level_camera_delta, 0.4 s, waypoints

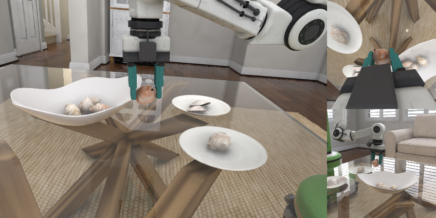R -27 157 513, 6 100 3, -98 6 -19, 46. Camera 731, 3 35 94, 100 -8 0

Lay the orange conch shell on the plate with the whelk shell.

R591540452498514496486
